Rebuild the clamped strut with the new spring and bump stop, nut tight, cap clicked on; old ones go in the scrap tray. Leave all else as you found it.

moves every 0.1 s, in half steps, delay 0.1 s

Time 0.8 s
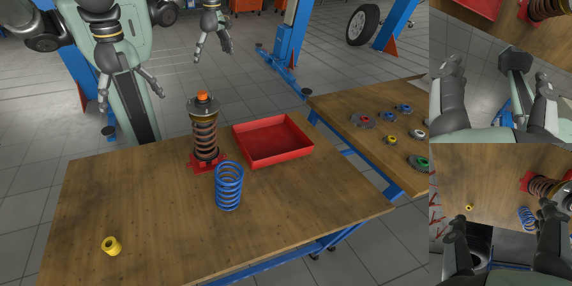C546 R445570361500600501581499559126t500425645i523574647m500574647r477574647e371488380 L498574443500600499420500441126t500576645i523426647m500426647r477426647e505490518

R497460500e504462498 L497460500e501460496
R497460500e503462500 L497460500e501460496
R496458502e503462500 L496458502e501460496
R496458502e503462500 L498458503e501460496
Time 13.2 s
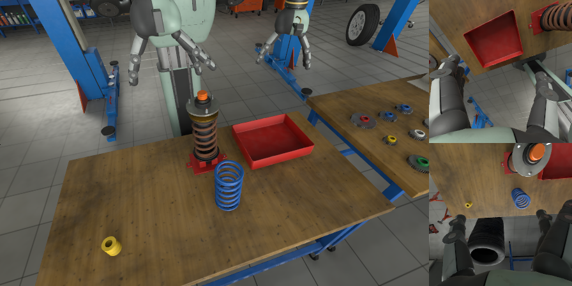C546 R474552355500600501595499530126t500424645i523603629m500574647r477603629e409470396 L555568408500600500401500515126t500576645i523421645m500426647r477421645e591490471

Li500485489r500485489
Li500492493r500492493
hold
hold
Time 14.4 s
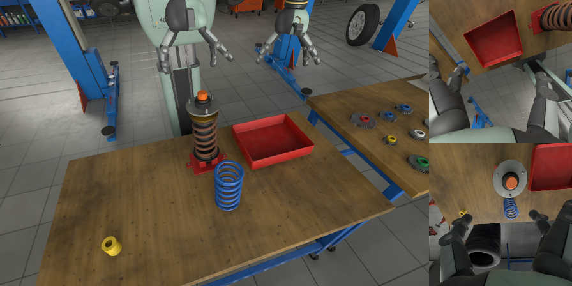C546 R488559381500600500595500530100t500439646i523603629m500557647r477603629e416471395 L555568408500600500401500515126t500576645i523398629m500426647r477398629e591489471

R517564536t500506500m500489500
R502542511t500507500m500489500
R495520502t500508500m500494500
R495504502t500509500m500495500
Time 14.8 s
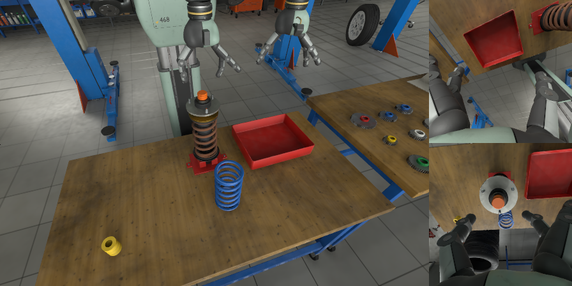C546 R492571387500600500595500530080t500446645i523603629m500544646r477603629e419476392 L555569408500600500401500515126t500576645i523398629m500426647r477398629e591490471

Rt500509499m500496500
Rt500509499
Rt500502500m500492499
Rt500518498i500497502m500467492r500497502
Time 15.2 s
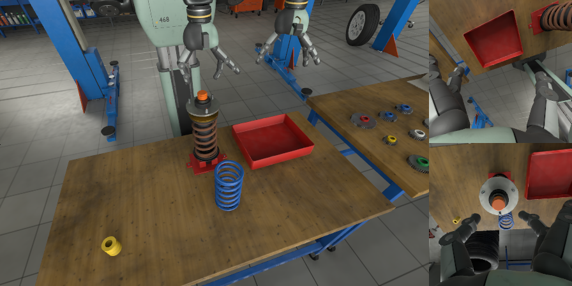C546 R492571388500600500595500530066t500456645i523603629m500540646r477603629e419476392 L555569408500600500401500515126t500576645i523398629m500426647r477398629e591490471

R496498501t500501500i500499500m500501500r500499500
Rt500506500m500501501
R495498502t500498501i500502498m500515503r500502498
Rt500498500m500509501
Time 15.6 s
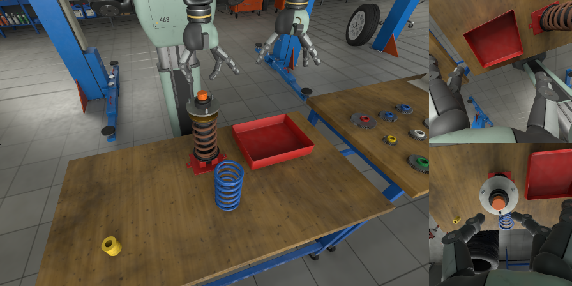C546 R491571388500600500595500530051t500462645i523601630m500530646r477601630e419476391 L555569408500600500401500515126t500576645i523398629m500426647r477398629e591490471

Ri500501500r500501500
Rt500498500
R496504501t500504500m500495500 Lt500497500m500504500
R495516502t500505500m500495500 Lt500493500m500507500e496492501
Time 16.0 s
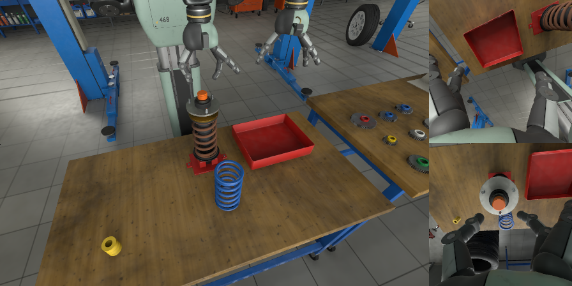C546 R491571388500600500595500530061t500460645i523603629m500538647r477603629e418476391 L555569408500600500401500515126t500576645i523398629m500426647r477398629e591490471

R492534504t500505500m500495500 Lt500490500m500509500
R492552504t500505500m500495500 Lt500489500m500510500
R495552502t500505500m500495500e514524486 Lt500491500m500510500
R497540501t500505500m500495500 Lt500492500m500511500
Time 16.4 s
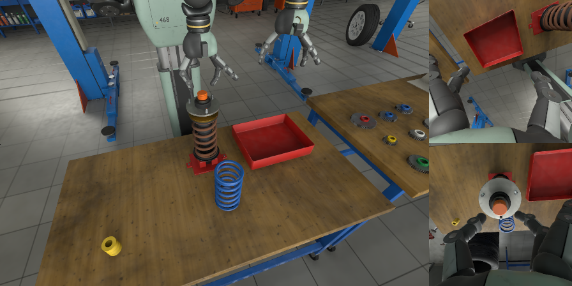C546 R490578388500600500595500530050t500465645i523603629m500533647r477602629e419480389 L555569408500600500401500515112t500566645i523398629m500437647r477398629e591488471

R497522501t500505500m500495500 Lt500494500m500511500
Rt500505500m500495500 Lt500494499m500511500
R497500503t500505500m500495500 Lt500494499m500511498
Rt500505500m500495500 Lt500493499m500511493
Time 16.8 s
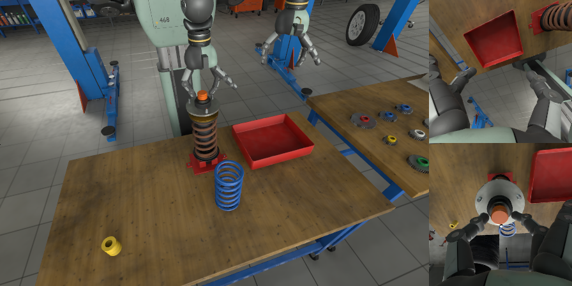C546 R490584388500600500595500530039t500470645i523602629m500527647r477602629e420483387 L556569408500600500401500515090t500557646i523398629m500450647r477398629e591489471

Rt500505500m500495500 Lt500492500m500511489
Rt500505500m500495500 Lt500491499m500510486
Rt500500499m500495500 Lt500491495m500504493
Rt500509497m500486495 Lt500491492m500503495
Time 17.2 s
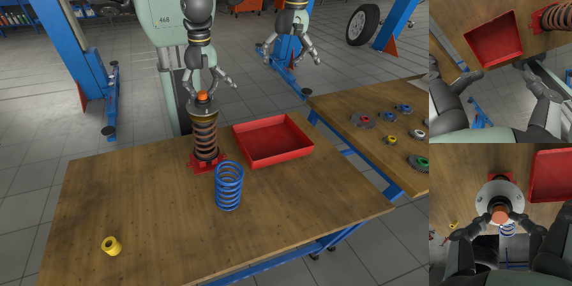C546 R490584388500600500595500530030t500475645i523602629m500522647r477602629e420483387 L555569408500600500401500515067t500549645i523398629m500465636r477398629e591489471

Rt500527488i500497502m500461478r500497502 Lt500491490
Rt500542476i500494505m500446456r500494505
Rt500545471i500494505m500444449r500494505 Lt500496494
R497498501i500494505m500444449r500494505 Lt500497495
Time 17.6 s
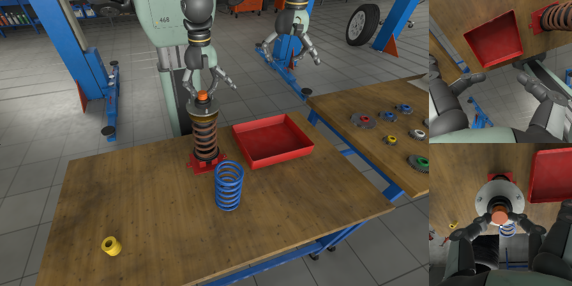C546 R490584388500600500595500530025t500477644i523598633m500519646r477598633e420483387 L555569408500600500401500515051t500537634i523398629m500468631r477398629e591489471

Ri500494505r500494505 Lt500498496
Ri500493505m500443449r500493505 Lt500498500m500503499
R500490500i500494504r500494504 Lt500494502i500503503m500512496r500503503
R500478500 Lt500499499i500499500m500499500r500499500
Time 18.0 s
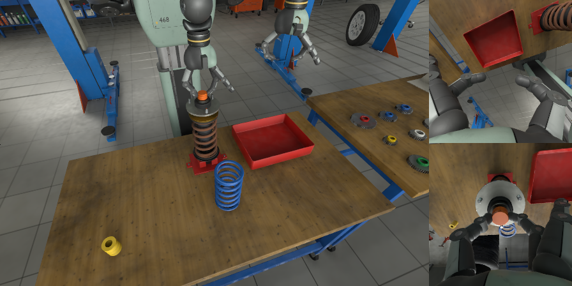C546 R490584388500600501595499530024t500478643i523591639m500519646r477591639e420483387 L555569408500600500401500515046t500534630i523398629m500470630r477398629e591489471

R500460500i500496502r500496502 Lm500496501
R497442501t500542473i500496502r500496502
R487436502t500540475i500495503m500444452r500495503 L489498500498502499500e493492495
R475428498t500536480i500493504m500448460r500493504 L474498495498504499500e483478489
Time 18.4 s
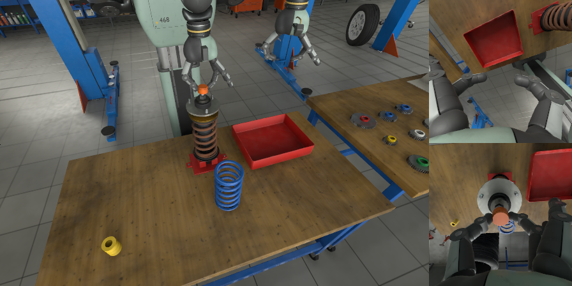C546 R491577388500600500595499530024t500479643i523586641m500520646r477586641e419479389 L556569408500600500401500515046t500532629i523398630m500469630r477398630e591489471

R448446490t500531485i500493504m500453469r500493504 L449496488500508500500e467462473
R416476480t500526488i500494503m500459476r500494503 L419496477500516500500e456460452
R389510473t500521492i500497501m500466483r500497501 L393498468500524500500e448468432
R375528468i500500499r500500499 L377500464500530500500e437474420
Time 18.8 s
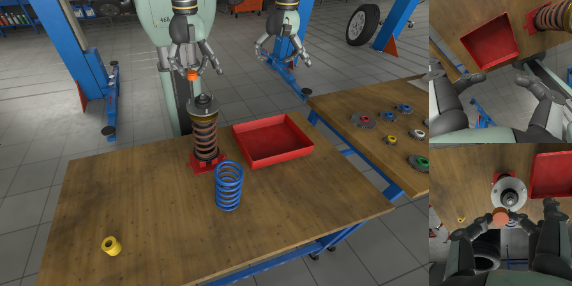C546 R481566386500600500595500530024t500478643i523579645m500520646r477579645e407474392 L546568405500600500402500522047t500533629i523399630m500469630r477399630e585482466

R375544470 L371498462500534500500e428478417
R382556475i500499500m500466483r500499500 L372498465499536502500e420482420
R394570477 L374498466499536502500
R403584480e431550492 L374500466499536502500
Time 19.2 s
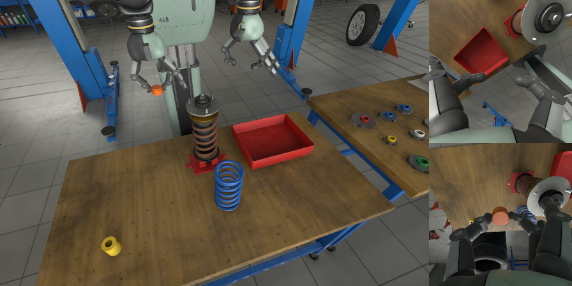C546 R451577378501600500595499530025t500477644i523578645m500520646r477578645e379483391 L515569396500600500412500548047t500533629i523399630m500469630r477399630e564475445

R415598482499498502500t500524490i500500499m500463480r500500499 L384512467499532502500
R425606484t500529487i500501500m500458474r500501500e450580480 L403530474499526502500
R439612487t500533483m500453468e458590476 L435538481497516501500
R451622489i500500501r500500501e466602475 L469538491497508501500
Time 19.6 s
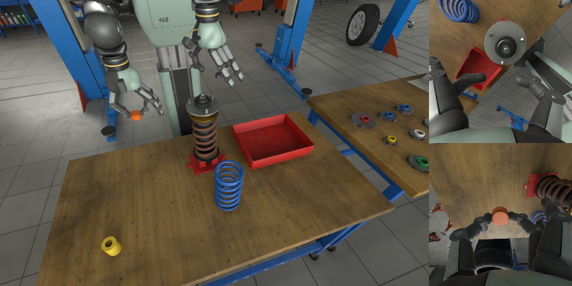C546 R435596374500600500595499531025t500477644i523577645m500520646r477577645e370493389 L494572390500600501424500565047t500533629i523399630m500469630r477399630e550476434

R462624493i500499500r500499500e474606478 L496526501499504502500
R470628496t500536480m500449461e481614482
R478626496t500539477m500445455e492604487
R481630500t500542473m500442448e497596490 L501498504
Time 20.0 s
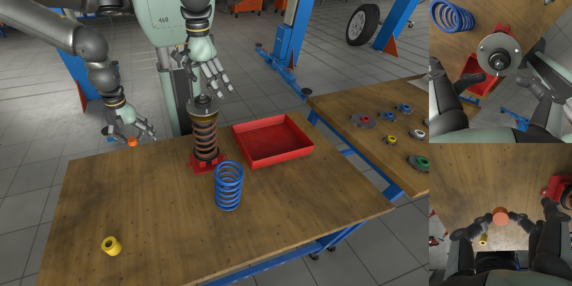C546 R426623371500600500595500530024t500478643i523577645m500520646r477577645e363516384 L490578388500600500427500568047t500533629i523399630m500469630r477399630e547479430

R485628499e506590494 Le499504497
R491628501
R498610499m500442447
R502580501
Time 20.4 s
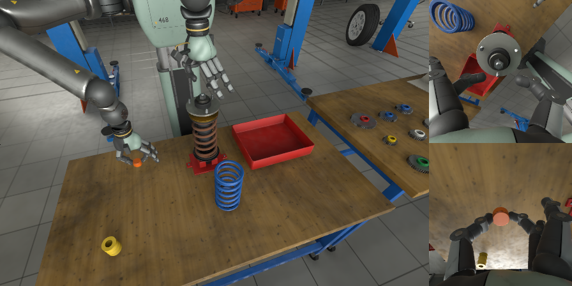C546 R422655371500600500595500530023t500479643i523577645m500520646r477577645e366539382 L489578388500600500427500568047t500533629i523399630m500469630r477399630e547479430

R503556503
R503534503
R501516503t500539476m500443451
Rt500535481i500497502m500447459r500497502
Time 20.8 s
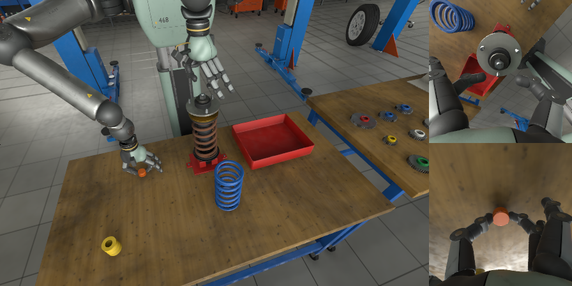C546 R422666371500600500595500530023t500479643i523577645m500520646r477577645e368544381 L489578388500600500427500568047t500533629i523399630m500469630r477399630e547479430

Rt500530485i500493503m500452468r500493503
Rt500526489i500495502m500457474r500495502
Rt500530485i500499500m500452468r500499500
Rt500535481i500503499m500448461r500503499
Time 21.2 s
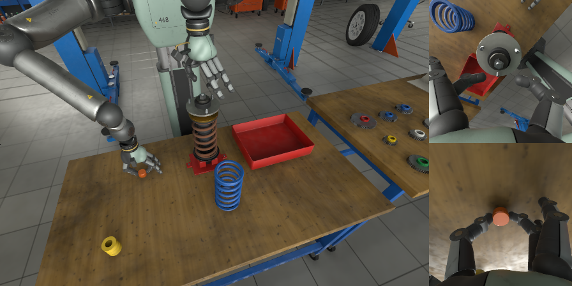C546 R423666371500600500595500530024t500478643i523572647m500520646r477572647e368544382 L489578388500600500427500568047t500533629i523399630m500469630r477399630e547479430

Rt500539477i500504498m500445454r500504498
Rt500542473i500504498m500442447r500504498 L505500504
hold
hold
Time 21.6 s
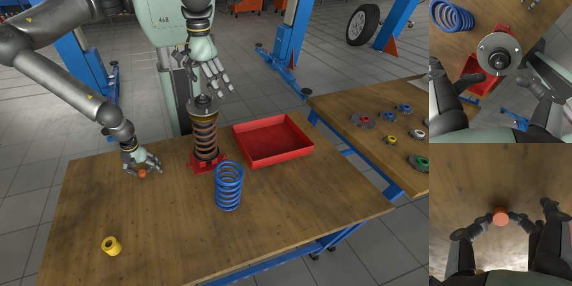C546 R423666371500600500595500530023t500479643i523576645m500520646r477576645e368544382 L490578388500600500427500568047t500533629i523399630m500469630r477399630e548479430

hold
R501500503500498500500t500527487m500457474 L501506498t500499500m500503500
Rt500505499m500491498 L500518494t500496500m500505500
R499498502t500499500m500500501 L500532494m500505500
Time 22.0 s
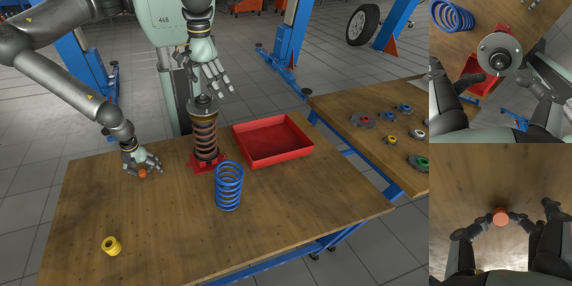C546 R423666371501600500595500531025t500478643i523577645m500521646r477577645e368544382 L490580388500600500427500568044t500532629i523399630m500471630r477399630e547480429

L501542496t500496500m500505500
Rm500499500 L502538501t500494500m500505500
Rt500500499m500499499 L501526503m500505500
Rt500497500i500501500m500503499r500501500 L501510504m500505500
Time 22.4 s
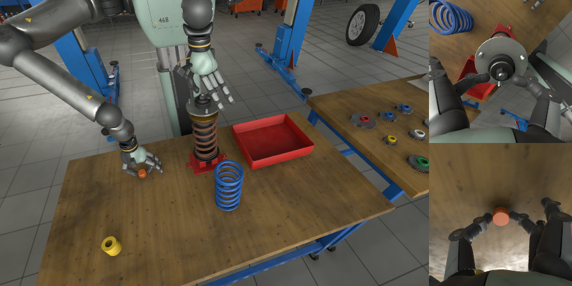C546 R422667371500600500595500531029t500476643i523577645m500523647r477577645e368544382 L490587387500600500427500568032t500527629i523399630m500477630r477399630e547484426

Rt500490501i500511494m500509499r500511494 L501502504t500497500m500505500
R501496503t500484501i500517491m500514499r500517491 Lt500497500m500505500
R501494503t500485501i500516490m500513500r500516490 Lt500497499m500505500
R502482501500498500500t500487501i500512492m500511501r500512492 Lt500496499m500505500
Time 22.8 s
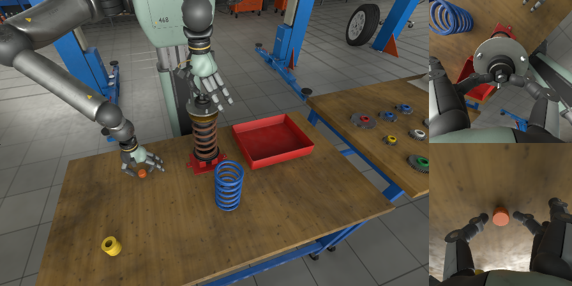C546 R422666371500600500595500531049t500466644i523590639m500533646r477590639e368544382 L490588387500600500427500568025t500524629i523399630m500482630r477399630e547485426

R502464501t500488501i500510493m500510501r500510493 Lt500496499m500505500
R500430500500500500500t500488500m500511500e487460502 Lt500496500m500505500
R497402501t500488500i500504496m500511500r500504496e479442505 Lt500496500m500499500
R491380495500502500500t500493500i500502498r500502498 Lt500496500m500499500
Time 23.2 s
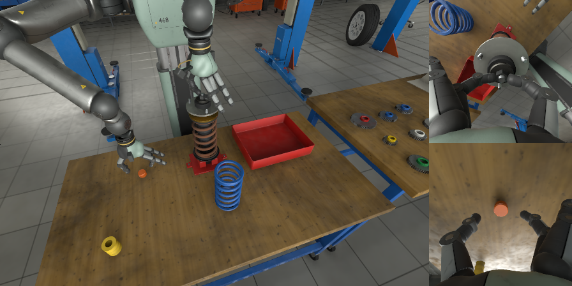C546 R422653370501600500595499531079t500451645i523601630m500548647r477601630e364536383 L490588387500600500427500568017t500520629i523399630m500486631r477399630e547485426

R485370488 L501500503t500491495i500501500m500517490r500501500
R477374481501502503500 Lt500482487i500503502m500532475r500503502
R474390478501502503500 Lt500475480i500505504m500538462r500505504
R479422482 Lt500476481i500505504m500537463r500505504
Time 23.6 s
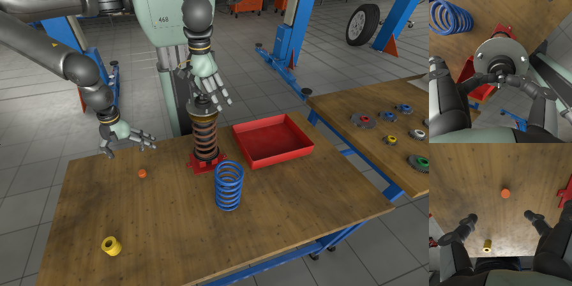C546 R418629367500600500595500530086t500447645i523603629m500551647r477603629e357526387 L490588387500600500427500568013t500518628i523404635m500487630r477404635e547485426

R485452488e490476509 L501498503500494500500t500474480i500504503m500538462r500504503
R493476495 L501500503500454500500i500503502r500503502
L501500503498412499500
L501500503498394499500e507520492
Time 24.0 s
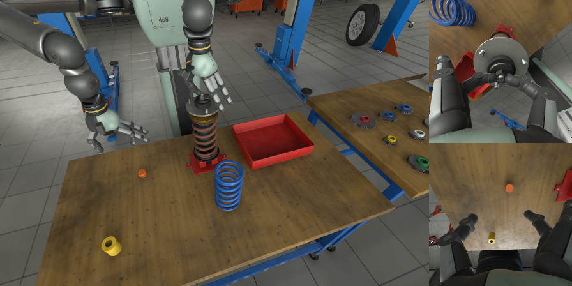C546 R415620365500600500595500530087t500447645i523603629m500551647r477603629e353521390 L490588387500600500409500541013t500517629i523412641m500487631r477412641e548487425

L501500503500388500500
L501500503500388500500i500499499r500499499
L501500503500388500500
R502498501 L501500503500386500500e503518491
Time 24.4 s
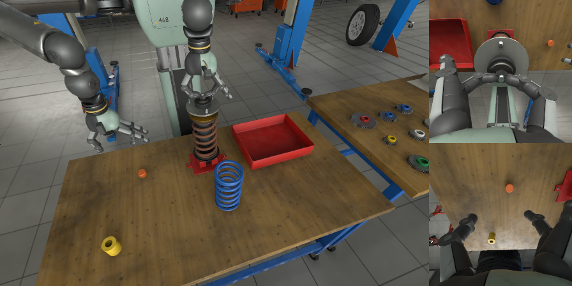C546 R415620365500600500595500530087t500447645i523603629m500551647r477603629e353521390 L490588387500600500408500460013t500517629i523415642m500487631r477415642e550492423

L501500503501388498500e494498498
L502500501501388498500
L502500501498386499500e498502499
L502500501498388499500e498498499
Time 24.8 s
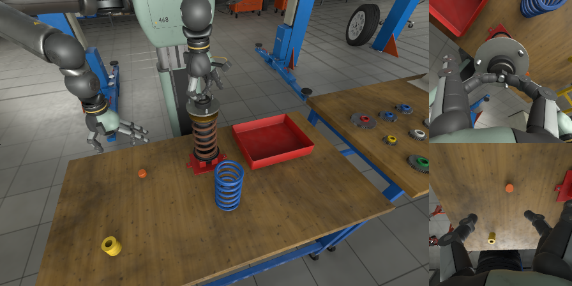C546 R415620365500600500595500530087t500447645i523603629m500551647r477603629e353521390 L489588387500600500458500409013t500517629i523416643m500487631r477416643e550492423

L502500501500388500500e496500499
L504500501500388500500e496496501
L504500501498386499500
L504500501499386497500e497502497
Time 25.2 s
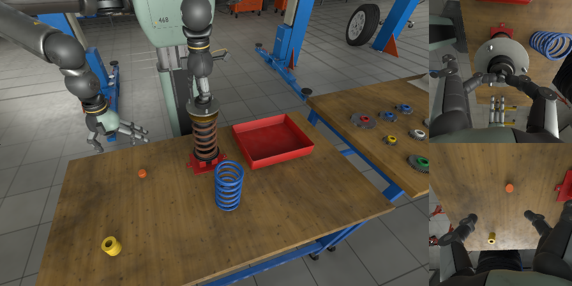C546 R415620364500600500595500530087t500447645i523603629m500551647r477603629e353521390 L489588387500600500549500413013t500517629i523416643m500487631r477416643e550492423

L504500501500388500500e496496501
L504500501500388500500
L504500501500388500500e496500499
L506500502501386498500e496498499
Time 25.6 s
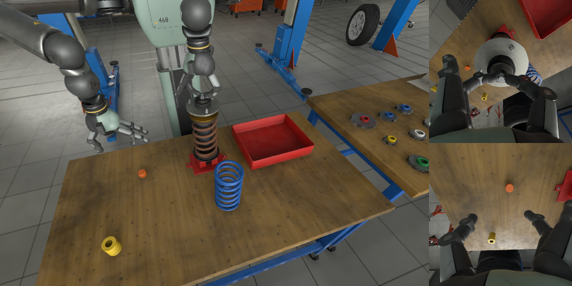C546 R415620364500600500595500530087t500447645i523603629m500551647r477603629e353521390 L489588387500600500594500467013t500517629i523416643m500487631r477416643e550492423

L506500502499386497500e499504497
L505500504498388499500e498500499
L505500504500390500500
L505500504500390500500e497502497
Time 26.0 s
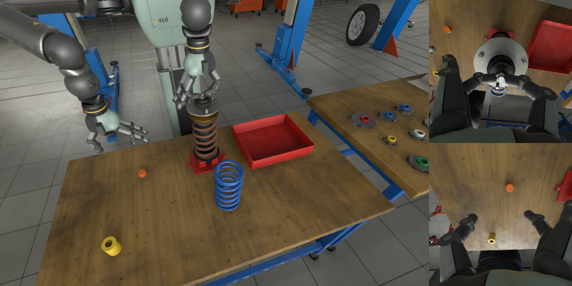C546 R415620364500600500595500530087t500447645i523603629m500551647r477603629e353521390 L489588387500600499588501548013t500517629i523416643m500487631r477416643e550491423

L505500504500386500500e494496500
L503500503501386498500
L503500503500394500500
L503500503500434500500e504512495
